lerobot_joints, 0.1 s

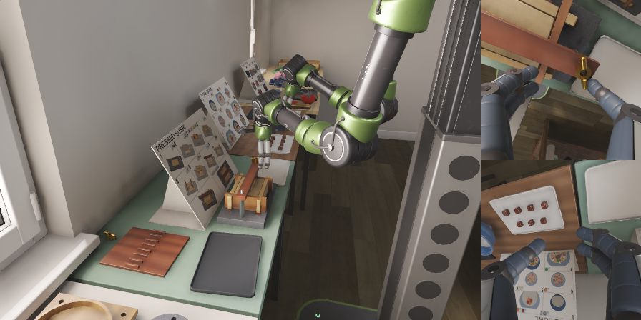R joints 30 -11 123 -40 -78 -112, 380 -482 1011, 23 -19 -96, 12 98 -17, 39, tips 0 -29 145, 12 28 146, -12 28 146. L joints -45 8 91 18 -63 152, 409 -152 922, 0 0 -100, 34 -94 0, 60, tips 0 41 146, 12 -36 147, -12 -36 147. Torso joints 757. Base. Camera 186 951 1428, 24 -88 -41, -96 -27 0
{"right_j1.pos": 30.0, "right_j2.pos": -11.2, "right_j3.pos": 122.5, "right_j4.pos": -39.6, "right_j5.pos": -77.8, "right_j6.pos": -112.1, "right_grip.pos": 31, "right_thumb_x.pos": 0.0, "right_thumb_y.pos": -28.6, "right_thumb_z.pos": 145.0, "right_index_x.pos": 11.5, "right_index_y.pos": 27.7, "right_index_z.pos": 146.4, "right_middle_x.pos": -11.5, "right_middle_y.pos": 27.9, "right_middle_z.pos": 146.4, "left_j1.pos": -45.2, "left_j2.pos": 7.6, "left_j3.pos": 90.9, "left_j4.pos": 17.7, "left_j5.pos": -62.6, "left_j6.pos": 151.8, "left_grip.pos": 48, "left_thumb_x.pos": 0.0, "left_thumb_y.pos": 41.5, "left_thumb_z.pos": 145.9, "left_index_x.pos": 11.5, "left_index_y.pos": -36.2, "left_index_z.pos": 146.5, "left_middle_x.pos": -11.5, "left_middle_y.pos": -36.0, "left_middle_z.pos": 146.6, "t1.pos": 757.0, "forward.pos": 0.0, "left.pos": 0.0, "turn_left.pos": 0.0}

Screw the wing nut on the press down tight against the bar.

{"right_j1.pos": 30.0, "right_j2.pos": -11.2, "right_j3.pos": 122.5, "right_j4.pos": -39.7, "right_j5.pos": -77.8, "right_j6.pos": -112.1, "right_grip.pos": 31, "right_thumb_x.pos": 0.0, "right_thumb_y.pos": -28.7, "right_thumb_z.pos": 144.9, "right_index_x.pos": 11.5, "right_index_y.pos": 27.8, "right_index_z.pos": 146.3, "right_middle_x.pos": -11.5, "right_middle_y.pos": 28.0, "right_middle_z.pos": 146.4, "left_j1.pos": -45.2, "left_j2.pos": 7.6, "left_j3.pos": 91.0, "left_j4.pos": 17.8, "left_j5.pos": -62.7, "left_j6.pos": 151.7, "left_grip.pos": 46, "left_thumb_x.pos": 0.0, "left_thumb_y.pos": 38.5, "left_thumb_z.pos": 144.9, "left_index_x.pos": 11.5, "left_index_y.pos": -36.7, "left_index_z.pos": 147.0, "left_middle_x.pos": -11.5, "left_middle_y.pos": -37.0, "left_middle_z.pos": 146.3, "t1.pos": 757.0, "forward.pos": -0.1, "left.pos": 0.1, "turn_left.pos": 0.0}
